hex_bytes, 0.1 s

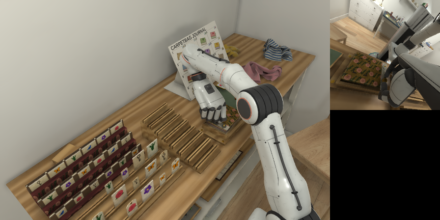R 179 768 834, -2 100 0, 53 1 -84, 8, tips 24 46 154, 26 88 156, 9 63 97, -14 58 85, -32 57 77. Base. Camera 1634, -2 65 76, 100 3 0

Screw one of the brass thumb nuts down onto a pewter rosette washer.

80280280781880756AF018008008007F37FF8018007F48167F680D7FA80980F813800800800
